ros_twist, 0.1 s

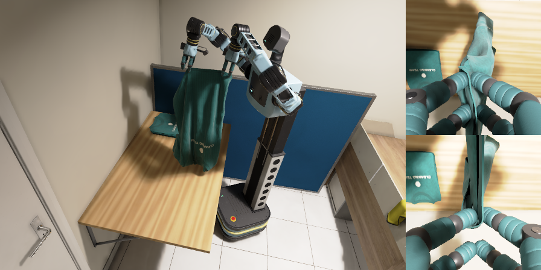R 522 -115 715, 15 -9 -98, 50 87 0, 1, tips 18 -4 129, 19 13 132, -19 8 130, -19 -4 127. L 336 -8 717, 14 -9 -99, 50 87 0, 0, tips 19 4 132, 19 -11 132, -19 -7 132, -19 9 131. Base. Camera 889 1081 1259, -30 -72 -62, -94 33 8

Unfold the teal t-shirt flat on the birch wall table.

right_twist: {linear: {x: -0.002, y: -0.005, z: 0.000}, angular: {x: 0.00, y: 0.00, z: 0.00}}
right_gripper: {position: 0.000}
right_thumb: {thumb_x: 0.000, thumb_y: 0.000, thumb_z: 0.000}
right_index: {index_x: 0.000, index_y: 0.000, index_z: 0.000}
right_middle: {middle_x: 0.000, middle_y: 0.000, middle_z: 0.000}
right_ring: {ring_x: 0.000, ring_y: 0.000, ring_z: 0.000}
left_twist: {linear: {x: -0.002, y: -0.005, z: 0.000}, angular: {x: 0.00, y: 0.00, z: 0.00}}
left_gripper: {position: 0.000}
left_thumb: {thumb_x: 0.000, thumb_y: 0.000, thumb_z: 0.000}
left_index: {index_x: 0.000, index_y: 0.000, index_z: 0.000}
left_middle: {middle_x: 0.000, middle_y: 0.000, middle_z: 0.000}
left_ring: {ring_x: 0.000, ring_y: 0.000, ring_z: 0.000}
cmd_vel: {linear: {x: 0.000, y: 0.000}, angular: {z: 0.00}}
